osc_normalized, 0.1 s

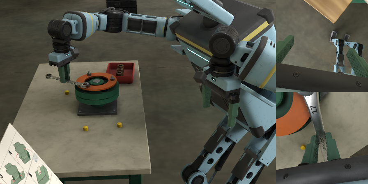R 617 -292 132, 0 0 -100, 83 56 0, 17. L 362 393 250, 0 0 -100, 0 -100 0, 110. Base. Camera 991 1225 817, -38 -82 -44, -90 43 -2

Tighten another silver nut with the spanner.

[0.025, -0.021, 0.029, 0.000, 0.000, 0.000, 1.00, 0.000, 0.000, 0.000, 0.000, 0.000, 0.000, -1.00, 0.000, 0.000, 0.000]
